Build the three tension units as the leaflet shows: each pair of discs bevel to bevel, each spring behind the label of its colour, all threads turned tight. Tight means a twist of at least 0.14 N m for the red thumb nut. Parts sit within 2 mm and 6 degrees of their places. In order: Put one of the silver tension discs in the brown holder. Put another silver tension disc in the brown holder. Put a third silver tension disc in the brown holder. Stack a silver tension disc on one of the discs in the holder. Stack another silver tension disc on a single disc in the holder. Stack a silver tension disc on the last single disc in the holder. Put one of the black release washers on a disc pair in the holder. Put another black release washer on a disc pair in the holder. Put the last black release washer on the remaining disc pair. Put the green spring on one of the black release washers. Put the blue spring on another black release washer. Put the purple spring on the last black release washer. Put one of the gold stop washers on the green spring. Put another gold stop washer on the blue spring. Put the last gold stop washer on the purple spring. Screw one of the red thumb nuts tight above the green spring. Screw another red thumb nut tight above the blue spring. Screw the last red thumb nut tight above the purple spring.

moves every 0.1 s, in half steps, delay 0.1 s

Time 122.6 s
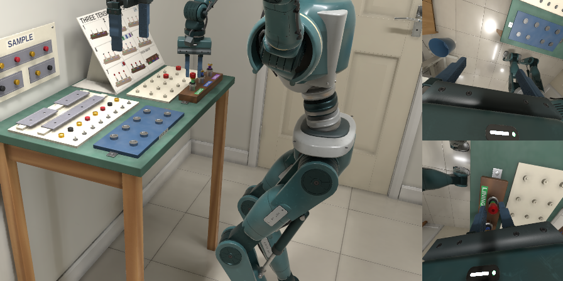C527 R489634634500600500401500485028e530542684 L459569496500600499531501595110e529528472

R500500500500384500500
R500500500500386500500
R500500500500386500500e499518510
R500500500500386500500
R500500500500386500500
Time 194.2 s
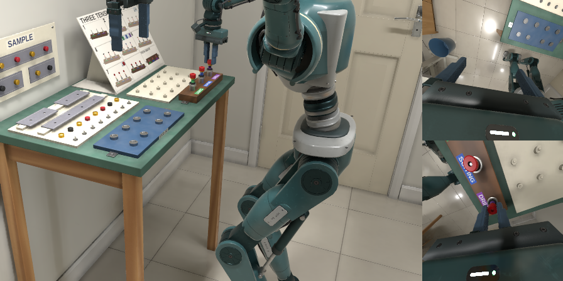C527 R503634674500600500413500549019e566565713 L459569496500600499531501595110e529528472

R500500500500410500500
R500500500500394500500
R500500500500390500500e500498500
R500500500500388500500
R500500500500388500500
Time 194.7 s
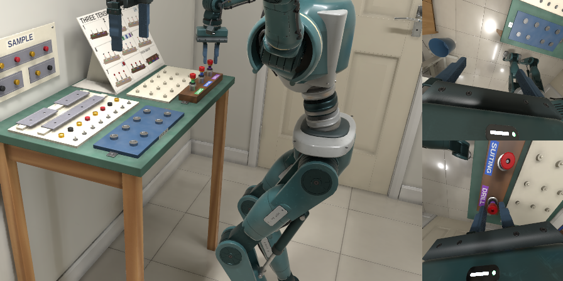C527 R503634674500600500403500476028e566566714 L459569496500600499531501595110e529528472

R500500500500388500500
R500500500500388502500e502500500
R500500500500388502500
R500500500500390500500
R500500500500390500500
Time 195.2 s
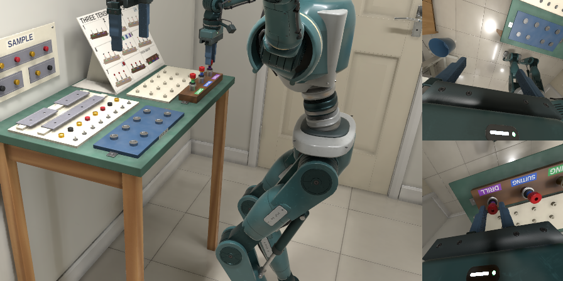C527 R503634674500600500470500405028e566567714 L459569496500600499531501595110e529528472

R500500500500388500500e500498500
R500500500500388500500
R500500500500388500500
R500500500500388500500
R500500500500388502500e504496500
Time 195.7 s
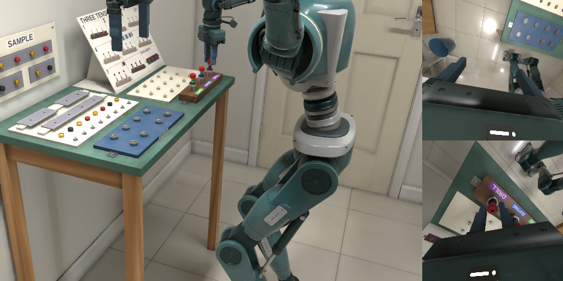C527 R503634674500600500565500424028e566568714 L459569496500600499531501595110e529528472

R500500500500388502500
R500500500500390500500
R500500500500390500500
R500500500500388500500
R500500500502388500500e498500500
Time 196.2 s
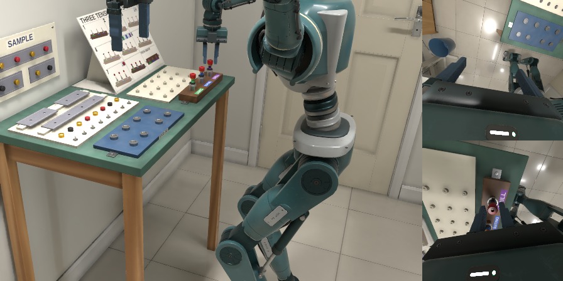C527 R503634674500600500597500524028e566568714 L459569496500600499531501595110e529528472

R500500500502388500500
R500500500500388500500e502494500
R502502500500388500500
R500500500500390500500
R500500500500396500485
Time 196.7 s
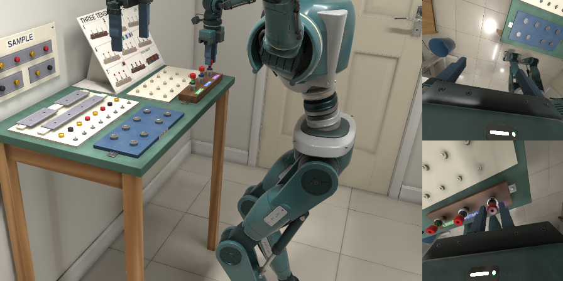C527 R504634674500600500530500595028e566568714 L459569496500600499531501595110e529528472

R500500500500432500500
R500500500500480500500
R500500500500540500500
R500500500500588500500e496492498
R500500500500610500500
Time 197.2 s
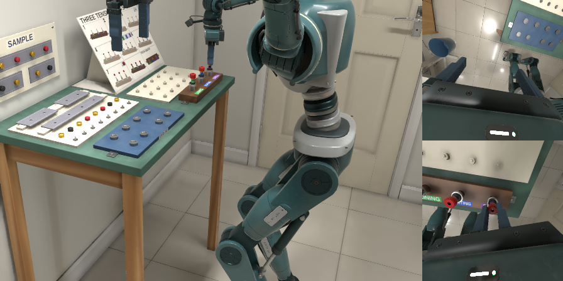C527 R503634674500600500503500600019e566569714 L459569496500600499531501595110e529528472

R500500500500614500500
R500500500500614500500
R500500500500614500500e500496500
R500500500500614500500
R500500500498614500500
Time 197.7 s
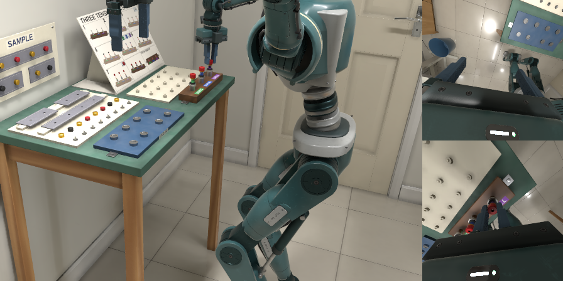C527 R503634674500600500587500550019e566568714 L459569496500600499531501595110e529528472

R500500500498614500500e498496498
R500500500500614500500
R500500500500614500500
R500500500500614500500
R500500500500614500500e500496500
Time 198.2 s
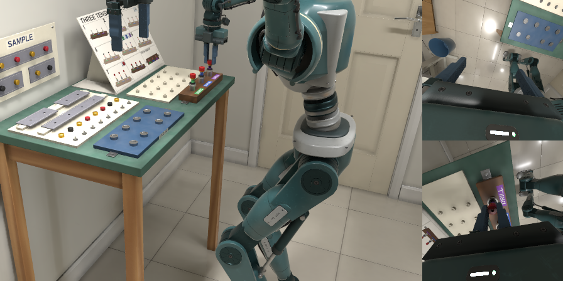C527 R503634674500600500587500451019e566568714 L459569496500600499531501595110e529528472

R500500500498614500500
R500498500498614500500
R502498500500614500500e502498500
R502498500500614500500
R500498500500614500500e500496500
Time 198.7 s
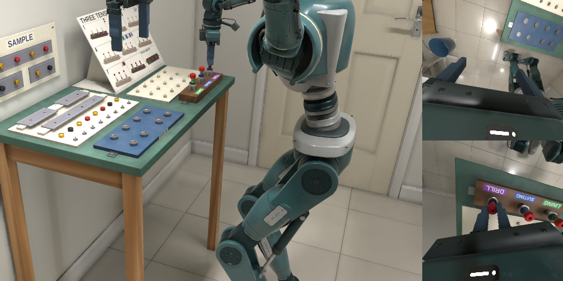C527 R503634674500600500502500400019e566567714 L459569496500600499531501595110e529528472

R500498500500614500500
R500498500498614500500e498494498
R500498500498616500500
R500498500500616500500
R500498500500614500500e500496500
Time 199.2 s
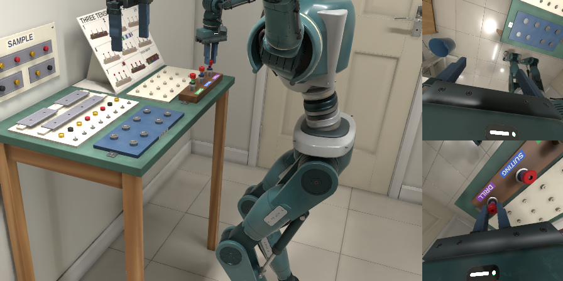C527 R503634674500600500415500447019e566566714 L459569496500600499531501595110e529528472

R500498500500614500500
R500498500500614500500
R500498500498606500500e504496500
R500498500500568500500
R500498500500526500500
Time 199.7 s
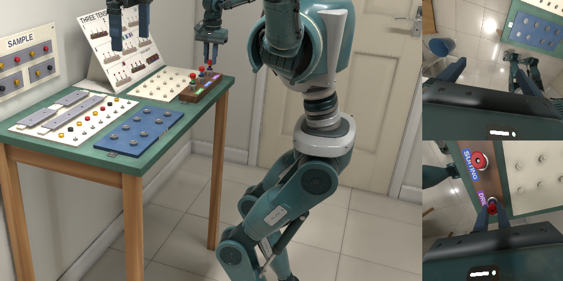C527 R503635674500600500410500545019e566566714 L459569496500600499531501595110e529528472

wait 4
R500496500
hold
hold
R500496500500494500510
R500496500500482500509
R502498500500446500500
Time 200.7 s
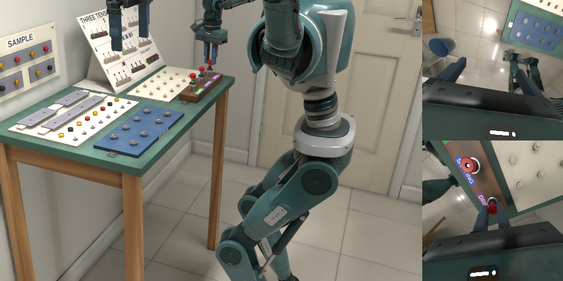C527 R503634674500600500415500553022e566566713 L459569496500600499531501595110e529528472

R502502500500410500500
R500502500500390500500e500500500
R500500500500386500500
R500500498500386500500
R500500500500386500500
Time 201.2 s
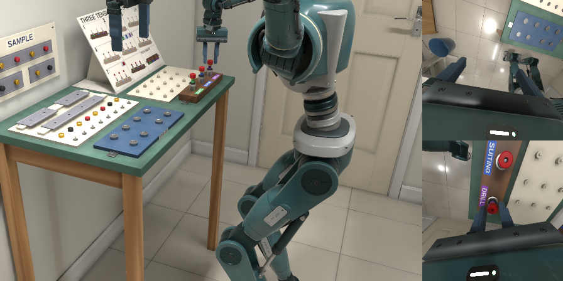C527 R503634674500600500402500479028e566566714 L459569496500600499531501595110e529528472

R500500500500384500500e500498500
R500500500500384502500
R500500500500386502500
R500500500500386500500
R500500500502386500500e498498500
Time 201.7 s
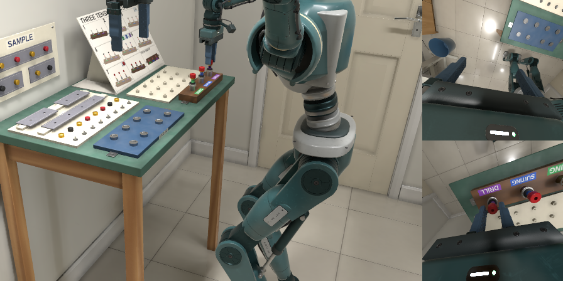C527 R504634674500600500468500405028e566567714 L459569496500600499531501595110e529528472

R500500500502386500500
R500500500500384500500
R500500500500384500500e500502500
R500500500500386500500
R500500500500386500500
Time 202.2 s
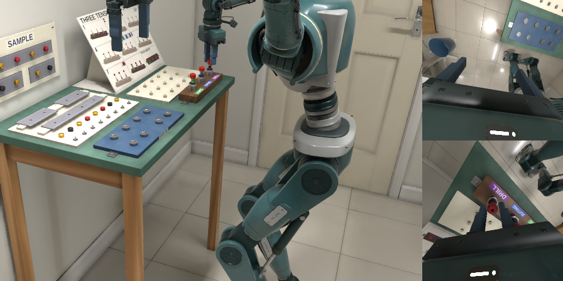C527 R504634674500600500566500425028e566567714 L459569496500600499531501595110e529528472

R500500500500386500500e500500500
R500500500500386500500
R500500500500386500500
R500500500500386500500
R500500500500384500500e502496500
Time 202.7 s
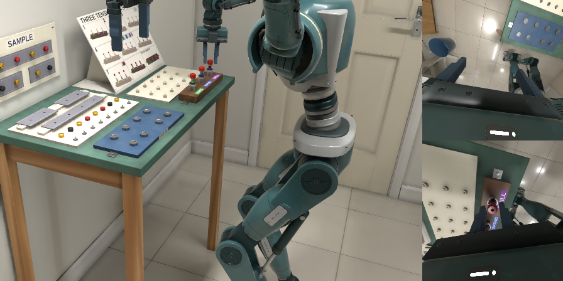C527 R503634674500600500598500519028e566568714 L459569496500600499531501595110e529528472

R500500500500384500500
R500500500500386500500
R500500500500386500500
R500500500500386500500e500498500
R500500500500392500485
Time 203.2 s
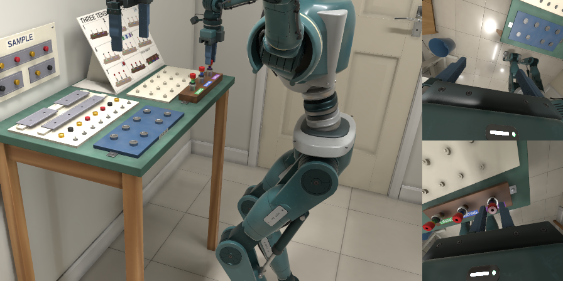C527 R503634674500600500533500594028e566569714 L459569496500600499531501595110e529528472

R500500500500430500500
R500500500500480500500
R500500500500540500500
R500500500500588500500
R500500500500610500500e500498500
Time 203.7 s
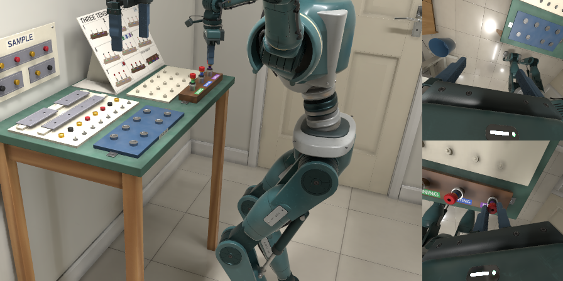C527 R503634674500600500494500600019e566569714 L459569496500600499531501595110e529528472

R500500500500614500500
R500500500500616500500e496494498
R500500500500616500500
R500500500500614500500
R500500500500614500500e500498500
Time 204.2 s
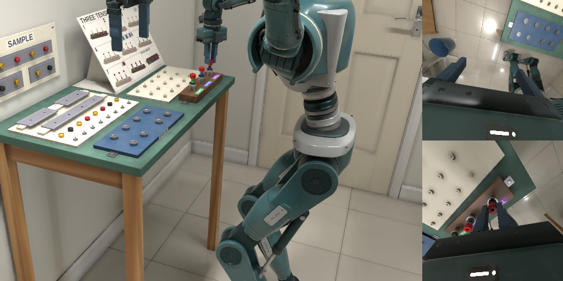C527 R503634674500600500582500557019e566568714 L459569496500600499531501595110e529528472

R500500500500616500500
R500500500498616500500
R500500500498614500500e502498500
R502500500500614500500
R502500500500616498500
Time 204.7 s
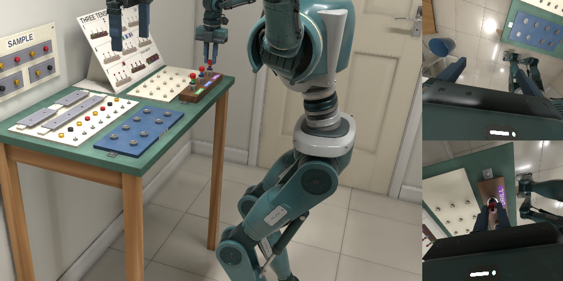C527 R503634674499600500591500458019e566568714 L459569496500600499531501595110e529528472

R502500500500616498500e500494500
R502500500500614500500
R502500500500614500500
R502500500498616500500e498496498
R502500500498616500500
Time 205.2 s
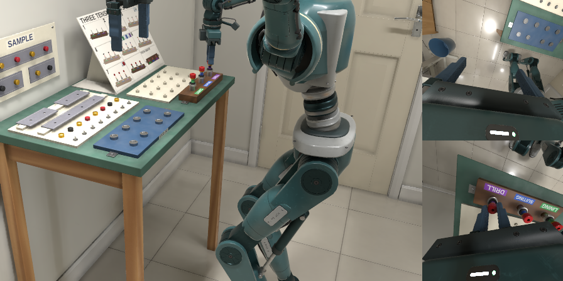C527 R503634674499600500509500400019e566567714 L459569496500600499531501595110e529528472

R502500500498614500500
R502500500498614498500
R502498500498616498500e498492498
R502498500500616500500
R500498500500614500500
